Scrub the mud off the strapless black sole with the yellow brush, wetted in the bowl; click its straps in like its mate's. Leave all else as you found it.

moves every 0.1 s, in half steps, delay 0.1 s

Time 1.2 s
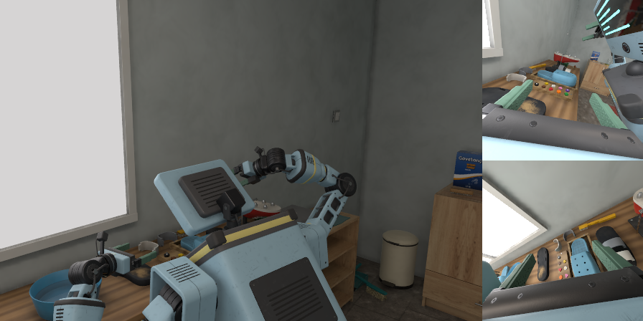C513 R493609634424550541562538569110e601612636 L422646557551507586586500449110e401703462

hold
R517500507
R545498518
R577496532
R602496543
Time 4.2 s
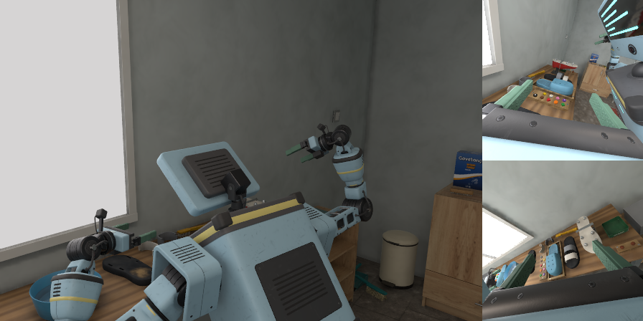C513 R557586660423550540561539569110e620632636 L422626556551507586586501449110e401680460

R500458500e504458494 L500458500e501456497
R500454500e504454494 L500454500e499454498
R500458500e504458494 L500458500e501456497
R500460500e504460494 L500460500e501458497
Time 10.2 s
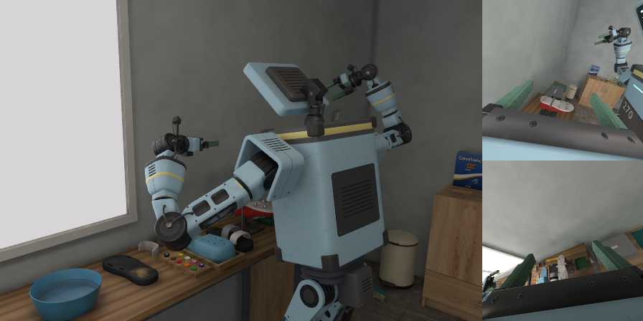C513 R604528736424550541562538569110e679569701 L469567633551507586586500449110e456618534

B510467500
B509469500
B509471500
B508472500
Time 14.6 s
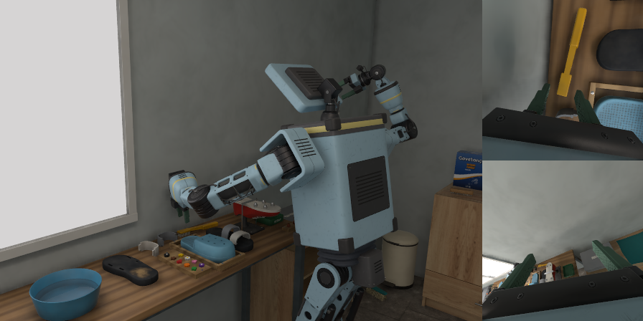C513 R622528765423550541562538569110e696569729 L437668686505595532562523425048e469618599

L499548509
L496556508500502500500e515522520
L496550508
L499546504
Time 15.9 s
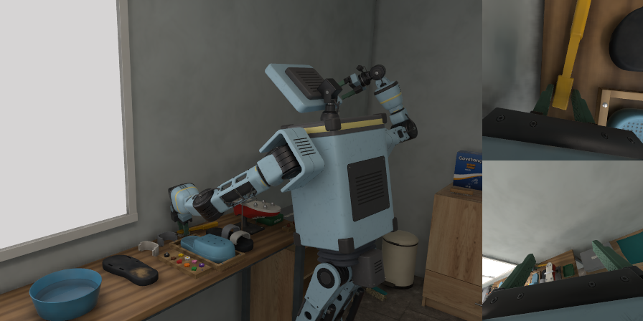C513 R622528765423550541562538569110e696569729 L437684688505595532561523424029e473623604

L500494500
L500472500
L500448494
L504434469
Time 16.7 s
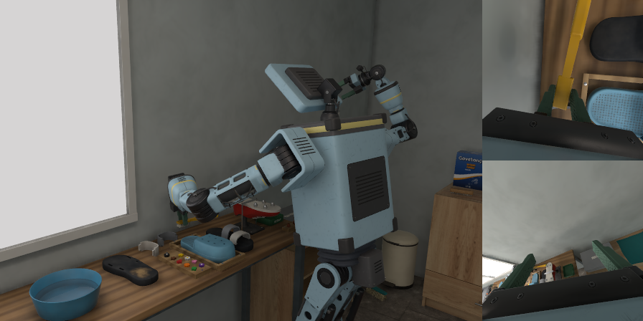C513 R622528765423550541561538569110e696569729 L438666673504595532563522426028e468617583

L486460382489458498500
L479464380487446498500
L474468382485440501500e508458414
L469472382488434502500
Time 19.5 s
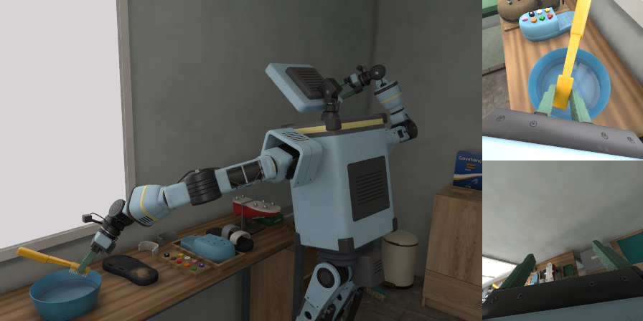C513 R622528765423550541561538569110e696569729 L375657544443574466471521593028e474587539

hold
L498524501501500502500
L496550499
L493570498
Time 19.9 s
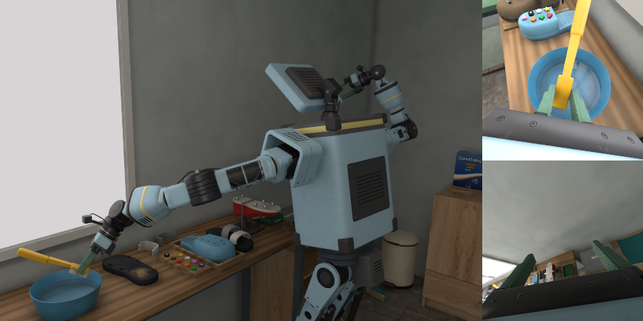C513 R622528765423550541562538569110e696569729 L375661544442574466471520594028e473591541

L490570497
L495566498500498500500
L496554499
L496532508501500502500
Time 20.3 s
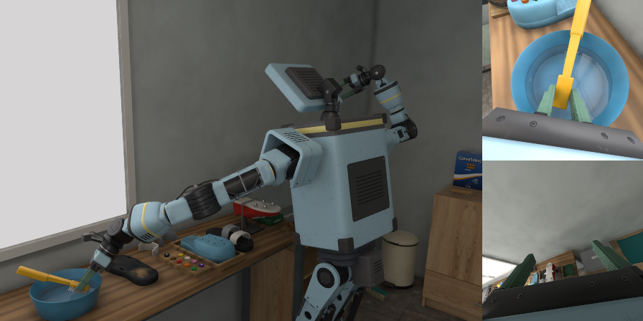C513 R622528765423550541562538569110e696569729 L373676543443574466470520593028e473603548

L496510512
L500498494
L505500477
L502500493
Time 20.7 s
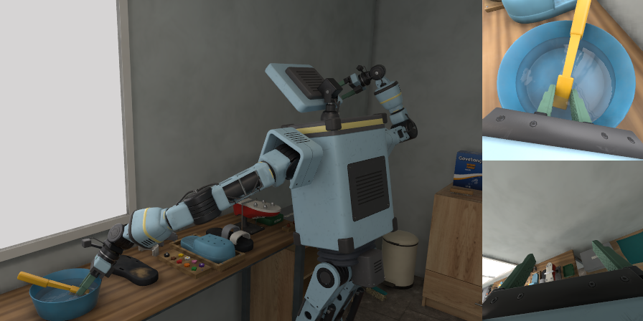C513 R622528765423550541562538569110e696569729 L373678544442574466470520593028e473605549

L496498518
L497500516
L501496496
L502474489
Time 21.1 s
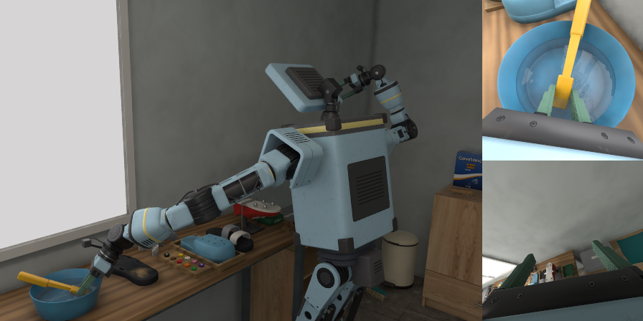C513 R622528765423550541562538569110e696569729 L372678545442574466470520593028e473605549

L502448493
L501430497
L503426503499502498500
L515426514499512490500
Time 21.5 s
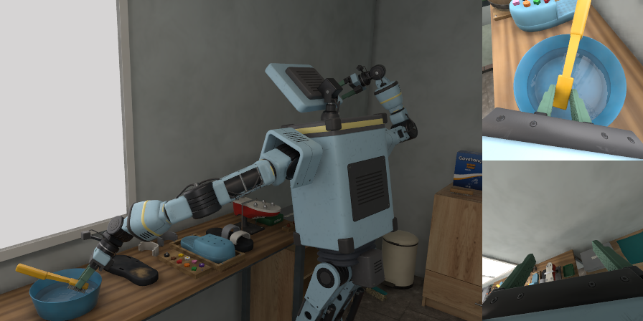C513 R622528765423550541562538569110e696569729 L373669543442574466471520593028e473597544

L533434529497524480500
L560452549498534475500
L584470564498538471500
L595486573499538473500e519420483
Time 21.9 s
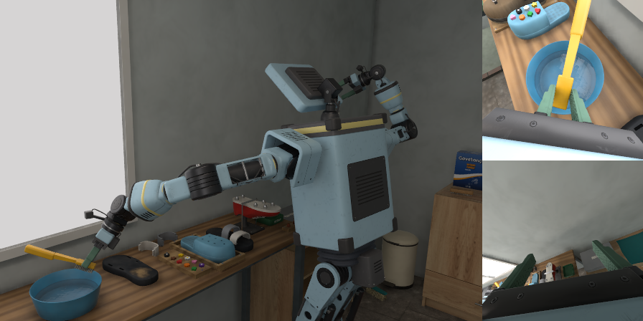C513 R622528765423550541562538569110e696569729 L383654551448581475493525597028e476574536

L597498576500538475500
L596508575500538477500
L596516575501538478500
L597526576504540480500
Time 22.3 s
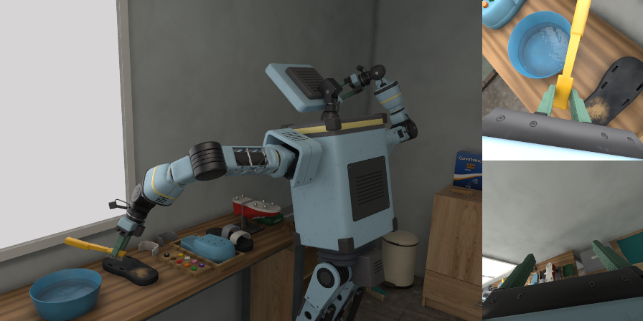C513 R622528765424550541562538569110e696569729 L401653565457589486520525595028e478565534

L591538572504542480500
L576556560504542482500
L554570545505538485500
L530570526505524490500
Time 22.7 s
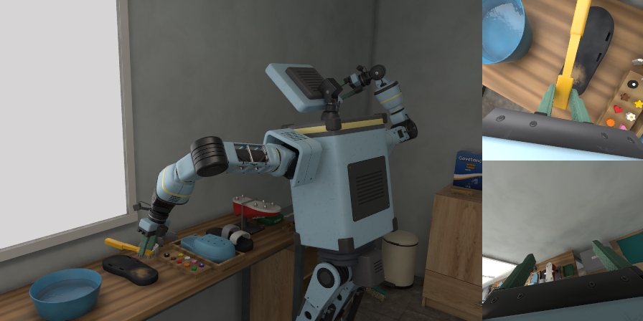C513 R622528765423550541562538569110e696569729 L422664581469595501554517582028e478565534

L509556507
L502532499500502500500
hold
hold
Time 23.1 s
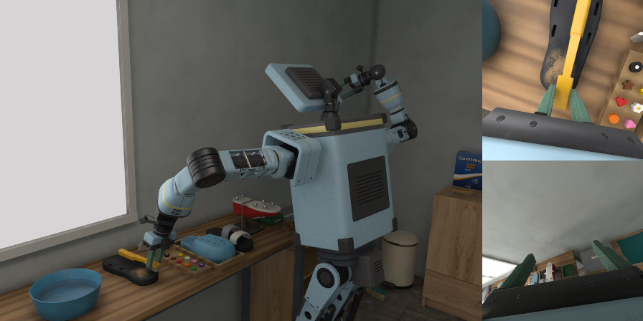C513 R622528765423550541562538569110e696569729 L424674583472596505561514578028e477571535

hold
hold
hold
L498500501
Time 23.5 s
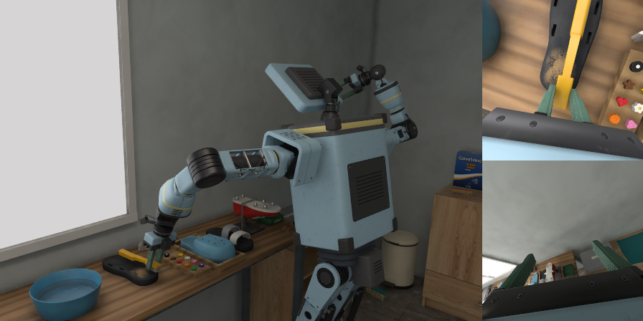C513 R622528765423550541562538569110e696569729 L424673583472596505561514578028e477571535

hold
L498498501
hold
hold
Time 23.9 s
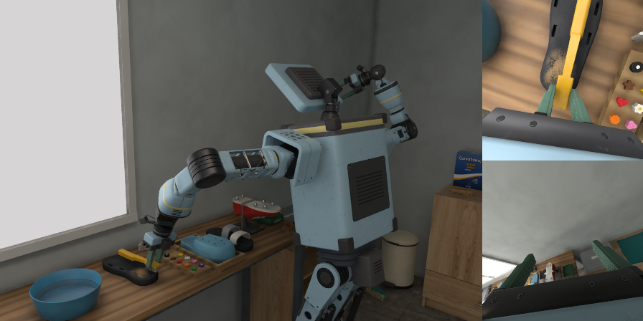C513 R622528765423550541562538569110e696569729 L424673583472596505561514578028e477571535

hold
hold
hold
hold
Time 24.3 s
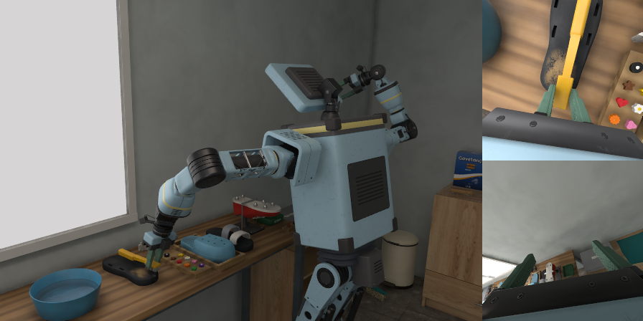C513 R622528765423550541562538569110e696569729 L424673583472596505561514578028e477571535

hold
L500514500500502500500
L499540498499504498500
L481546511
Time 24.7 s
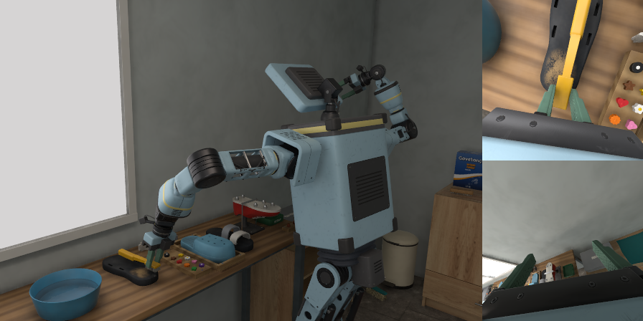C513 R622528765423550541561538569110e696569729 L424675583473596505562514577028e476574535

L448528539
L426514562
L416506569
L452502540
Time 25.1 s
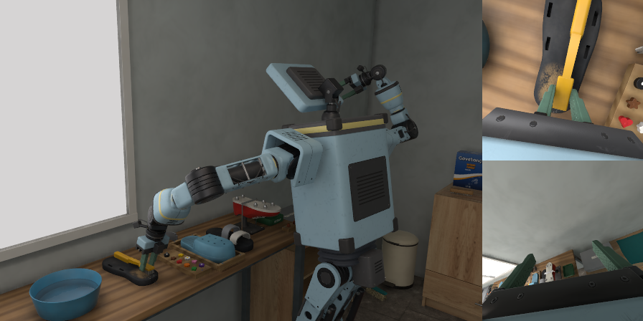C513 R622528765423550541561538569110e696569729 L413680592474596505562513577028e473593542

L518502485
L567502443
L583504429
L548504460
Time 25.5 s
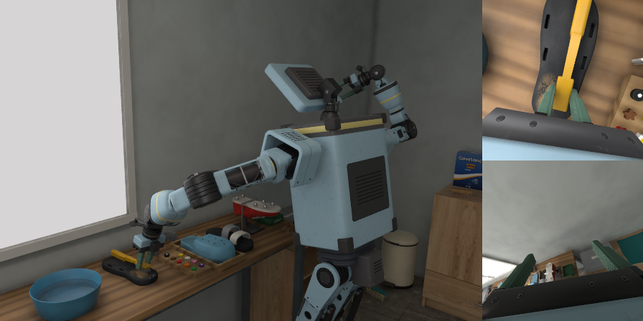C513 R622528765423550541561538569110e696569729 L417680588472596505562514577028e475581537

L482504515
L435506557
L418506569502500499500
L454506539
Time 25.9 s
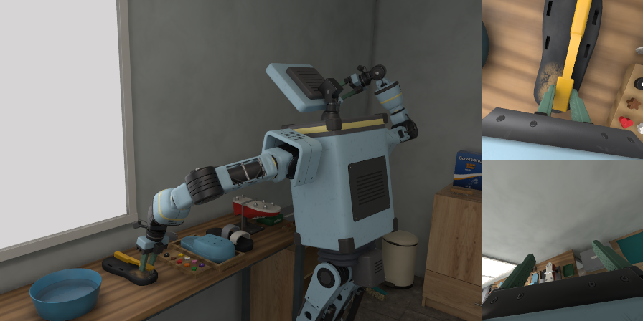C513 R622528765423550541562538569110e696569729 L412680592474596505562513577028e473594542

L518504485
L565502443
L583504429
L548504460
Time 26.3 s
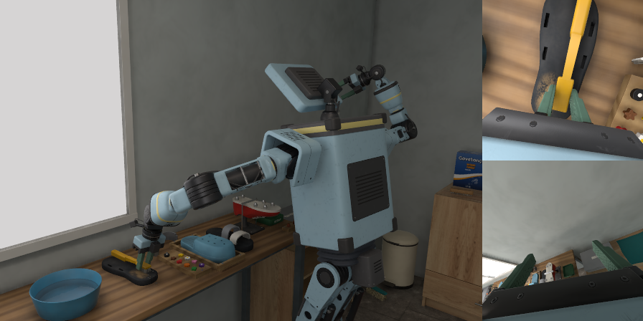C513 R622528765423550541561538569110e696569729 L417680588473596506562513577028e475581537

L482506515
L432508555
L416506569
L423506540
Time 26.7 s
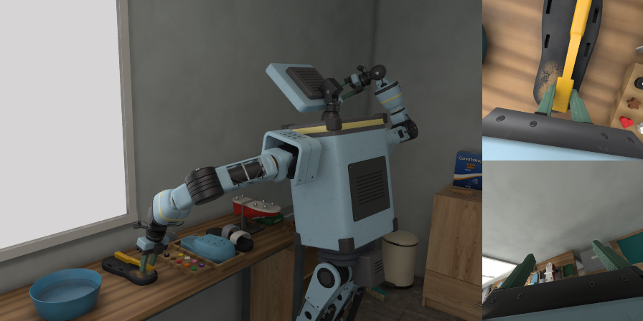C513 R622528765423550541561538569110e696569729 L412680592474596505563513577028e474594542

L436504486
L473502446
L528502433
L568504428
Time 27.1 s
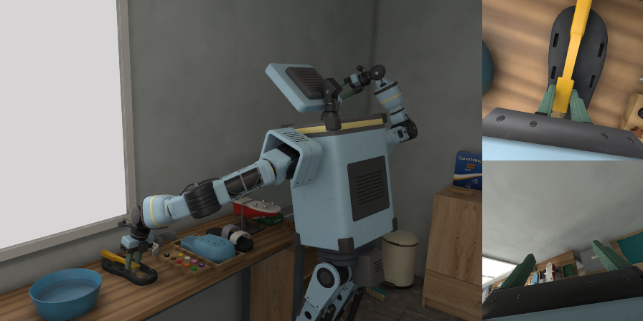C513 R622528765423550541562538569110e696569729 L403680588473596506562513577028e474593541

L583504429
L550506461
L483506517
L434506555
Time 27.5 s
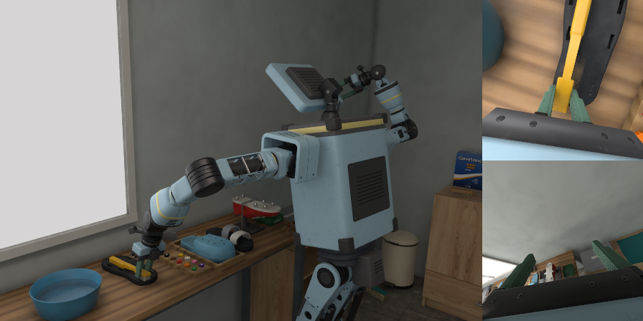C513 R622528765423550541561538569110e696569729 L416680578473596505562513577028e475578536

L416508568
L452506540
L519504487
L565502443499500503500
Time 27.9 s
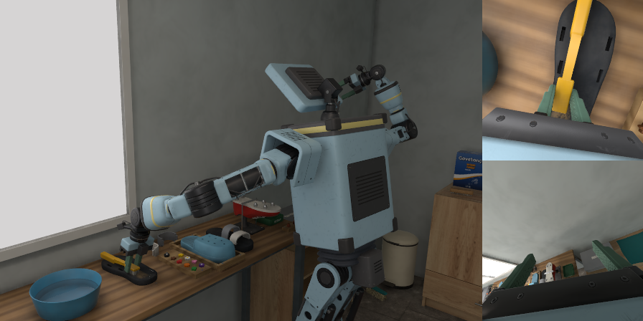C513 R621528765424550541562538569110e696569729 L403681588473596506562513577028e474594540

L583502429
L548504462
L481504517
L433506557
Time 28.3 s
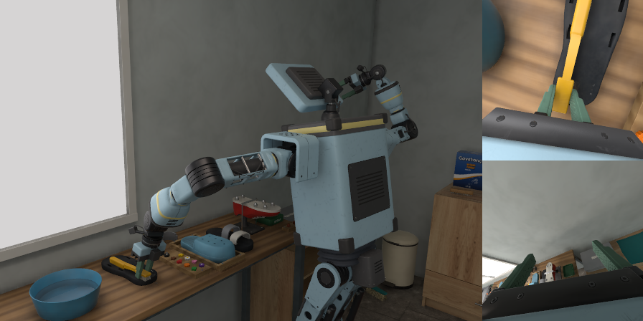C513 R622528765423550541561538569110e696569729 L415681578473596505562514577028e475582537

L416506568
L452506538
L520504485
L565504443
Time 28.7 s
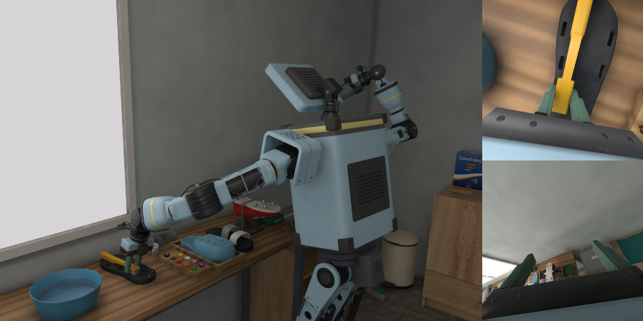C513 R622528765423550541562538569110e696569729 L403681588473596506562513577028e474598542

L582504431
L582496461
L570480520
L560468564
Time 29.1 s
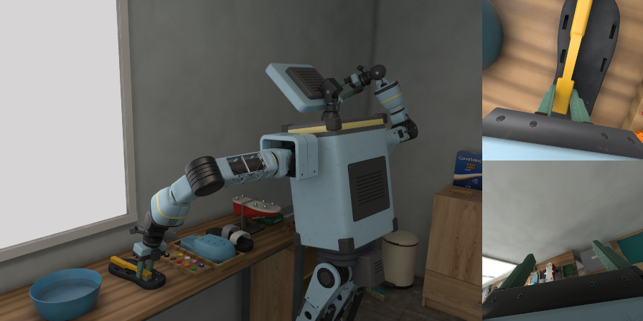C513 R622528765423550541562538569110e696569729 L421680578473596505562513577028e475573537

L558462575
L546468558
L523484528
hold
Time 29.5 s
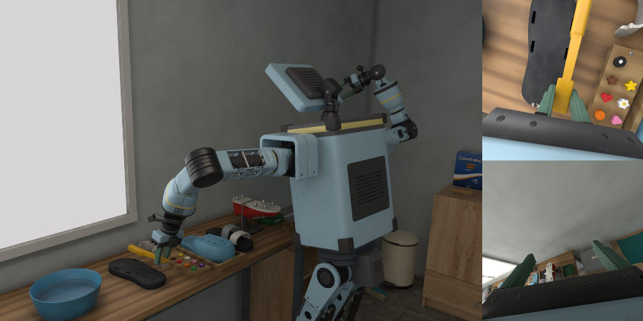C513 R622528765423550541562538569110e696569729 L431673592473596505562513577028e475571537

hold
hold
L501474508497512499500
L502450523497528497500
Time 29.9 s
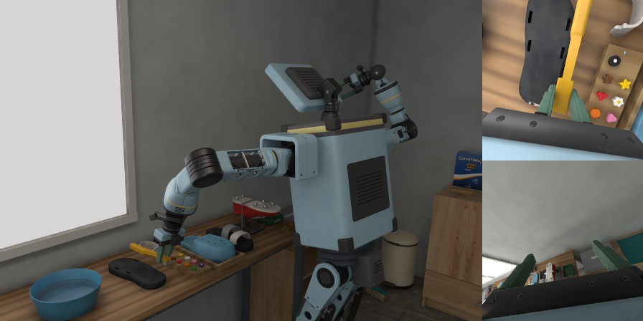C513 R622528765423550541562538569110e696569729 L432673592474596505563513576028e475570537

L503448558497546497500
L508462588496558495500
L508476601496558495500
L506486602499552496500e498654524
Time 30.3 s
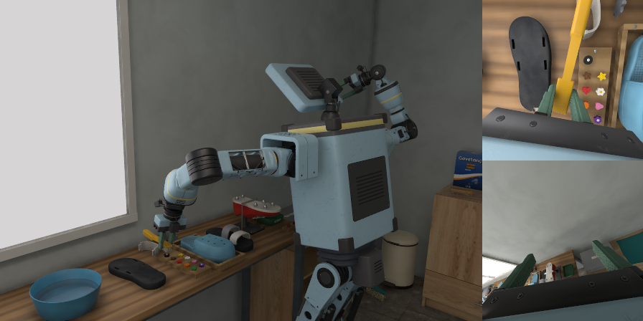C513 R622528765423550541562538569110e696569729 L432663607479597511587513548028e475583538

L506492608499550498500e492640556
L507494623499552498500e483620586
L508500626500552500500
L509502628503554501500
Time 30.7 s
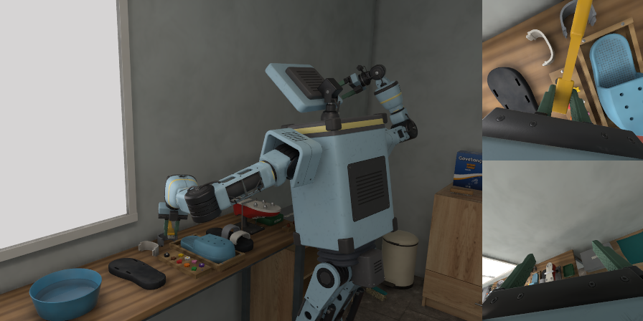C513 R622528765424550541562538569110e696569729 L434661631487598517599511512028e472609555

L507506625504552501500
L508512626504552501500
L507516623505554502500
L509520624506556504500
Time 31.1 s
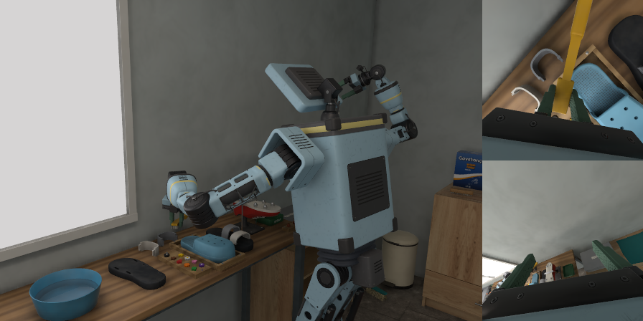C513 R622528765424550541562538569110e696569729 L435663659494597523595512473028e469618579

L507530618508558506500
L507542610511562507500
L506558585511556507500
L505572551510544505500
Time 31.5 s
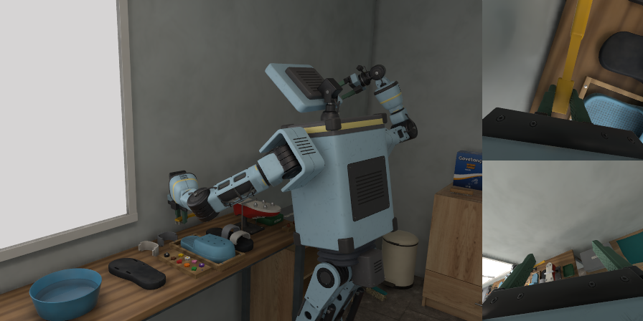C513 R622528765424550541562538569110e696569729 L436669681501596528577517439028e470619597

L501574521508526504500
L499564504
L499542498
L499518498500500500500
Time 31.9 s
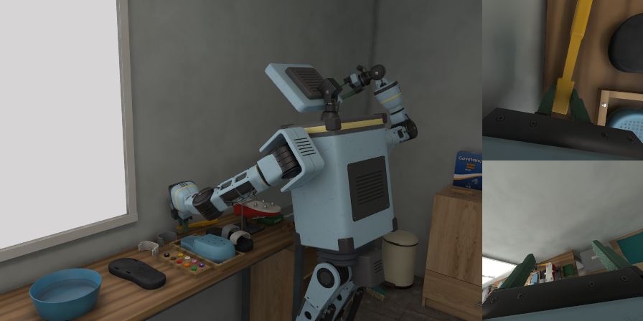C513 R622528765423550541562538569110e696569729 L437685689505595532561523424028e474623606

L499504498
hold
hold
hold
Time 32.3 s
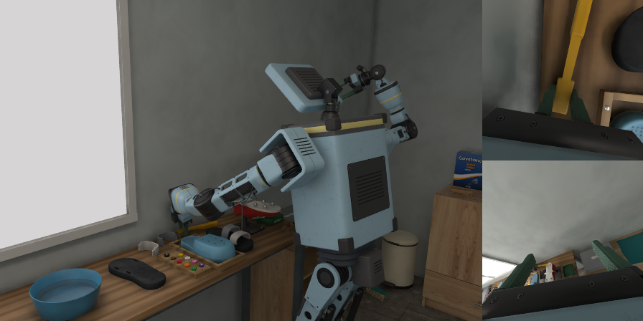C513 R622528765423550541562538569110e696569729 L437686688505595532561523424028e474623606

L500500500500500500523
hold
hold
hold
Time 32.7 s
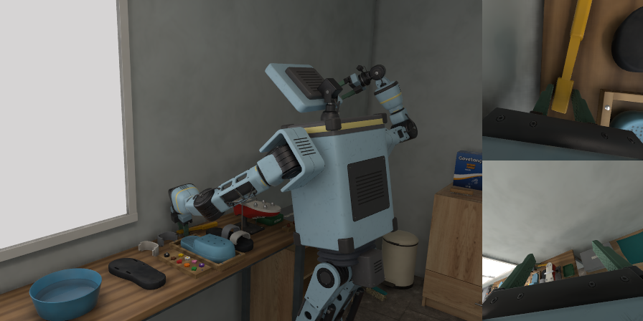C513 R622528765423550541562538569110e696569729 L437685689505595532561523424050e474623606

L501498497
L501476497
L501450497500500500540
L505436485494498502540e488488477
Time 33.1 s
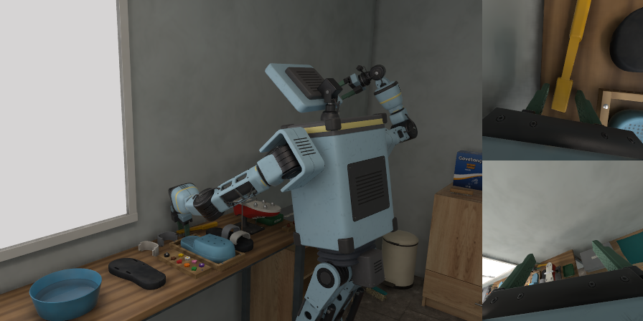C513 R622528765423550541562538569110e696569729 L437682688505595532561523424053e472621604

L513438466489494504540
L517442433483490506531
L518448407477490508500
L510460389474488509500
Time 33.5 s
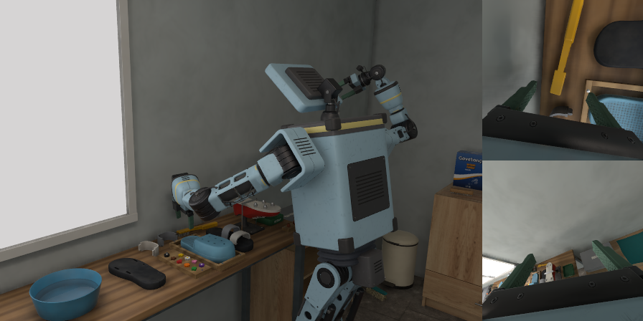C513 R622528765423550541561538569110e696569729 L440669678500597523564518426106e469618592

L497468382472486510500
L481480384470484511500
L459490389466484512500
L434504402465482514500
